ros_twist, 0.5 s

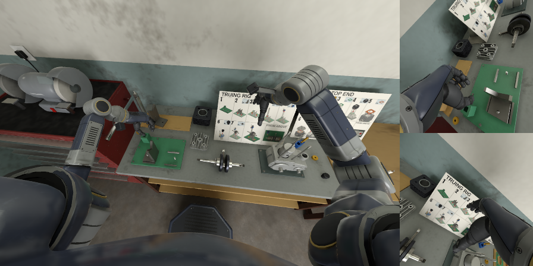R 509 -186 329, 0 0 -100, 100 0 0, 96, tips 15 -12 123, 21 106 124, 4 106 125, -13 107 122, -28 104 102. L 465 316 175, -8 -4 -100, -73 69 3, 29, tips 15 -25 125, 21 -68 126, 4 -69 125, -13 -70 122, -27 -71 109. Base. Camera 105 8 728, 56 6 -82, 11 -99 0

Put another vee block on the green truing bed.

right_twist: {linear: {x: 0.000, y: 0.000, z: 0.000}, angular: {x: 0.00, y: 0.00, z: 0.00}}
right_gripper: {position: 0.096}
right_thumb: {thumb_x: 0.000, thumb_y: 0.000, thumb_z: 0.000}
right_index: {index_x: 0.000, index_y: 0.000, index_z: 0.000}
right_middle: {middle_x: 0.000, middle_y: 0.000, middle_z: 0.000}
right_ring: {ring_x: 0.000, ring_y: 0.000, ring_z: 0.000}
right_little: {little_x: 0.000, little_y: 0.000, little_z: 0.000}
left_twist: {linear: {x: 0.053, y: 0.019, z: 0.007}, angular: {x: -0.09, y: 0.00, z: 0.69}}
left_gripper: {position: 0.029}
left_thumb: {thumb_x: 0.000, thumb_y: 0.000, thumb_z: 0.000}
left_index: {index_x: 0.000, index_y: 0.000, index_z: 0.000}
left_middle: {middle_x: 0.000, middle_y: 0.000, middle_z: 0.000}
left_ring: {ring_x: 0.000, ring_y: 0.000, ring_z: 0.000}
left_little: {little_x: 0.000, little_y: 0.000, little_z: 0.000}
cmd_vel: {linear: {x: 0.000, y: 0.000}, angular: {z: 0.000}}
